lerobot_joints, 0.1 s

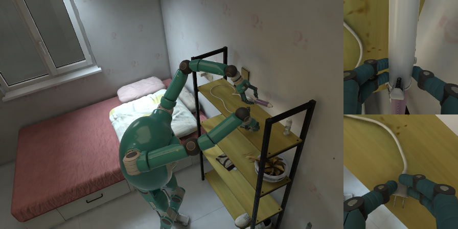R joints 113 4 -33 28 76 -85 43, 568 193 1194, 17 53 -83, 98 2 20, 7, tips 0 -14 145, 12 5 143, -12 17 147. L joints -17 147 29 81 -50 56 68, 551 371 1266, 59 4 -81, 50 77 40, 27, tips 0 22 145, 12 -22 146, -12 -22 146. Torso joints 484. Camera 655 -923 2219, -36 69 -63, 92 36 -13
{"right_j1.pos": 112.9, "right_j2.pos": 3.6, "right_j3.pos": -33.1, "right_j4.pos": 27.8, "right_j5.pos": 76.1, "right_j6.pos": -85.0, "right_j7.pos": 42.9, "right_grip.pos": 6, "right_thumb_x.pos": 0.0, "right_thumb_y.pos": -13.5, "right_thumb_z.pos": 145.3, "right_index_x.pos": 11.5, "right_index_y.pos": 5.1, "right_index_z.pos": 143.4, "right_middle_x.pos": -11.5, "right_middle_y.pos": 16.7, "right_middle_z.pos": 146.8, "left_j1.pos": -16.7, "left_j2.pos": 146.7, "left_j3.pos": 28.8, "left_j4.pos": 80.8, "left_j5.pos": -50.0, "left_j6.pos": 56.1, "left_j7.pos": 67.7, "left_grip.pos": 21, "left_thumb_x.pos": 0.0, "left_thumb_y.pos": 22.2, "left_thumb_z.pos": 145.3, "left_index_x.pos": 11.5, "left_index_y.pos": -21.6, "left_index_z.pos": 146.0, "left_middle_x.pos": -11.5, "left_middle_y.pos": -21.9, "left_middle_z.pos": 146.3, "t1.pos": 484.4}

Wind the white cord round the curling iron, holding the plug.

{"right_j1.pos": 109.3, "right_j2.pos": 9.4, "right_j3.pos": -34.3, "right_j4.pos": 44.9, "right_j5.pos": 74.0, "right_j6.pos": -88.1, "right_j7.pos": 49.3, "right_grip.pos": 0, "right_thumb_x.pos": 0.0, "right_thumb_y.pos": -4.5, "right_thumb_z.pos": 141.3, "right_index_x.pos": 11.5, "right_index_y.pos": 5.5, "right_index_z.pos": 143.6, "right_middle_x.pos": -11.5, "right_middle_y.pos": 3.2, "right_middle_z.pos": 142.0, "left_j1.pos": -17.0, "left_j2.pos": 144.5, "left_j3.pos": 32.2, "left_j4.pos": 80.7, "left_j5.pos": -50.2, "left_j6.pos": 59.2, "left_j7.pos": 66.4, "left_grip.pos": 10, "left_thumb_x.pos": 0.0, "left_thumb_y.pos": -0.4, "left_thumb_z.pos": 136.6, "left_index_x.pos": 11.5, "left_index_y.pos": -2.7, "left_index_z.pos": 139.1, "left_middle_x.pos": -11.5, "left_middle_y.pos": -2.7, "left_middle_z.pos": 139.4, "t1.pos": 484.1}
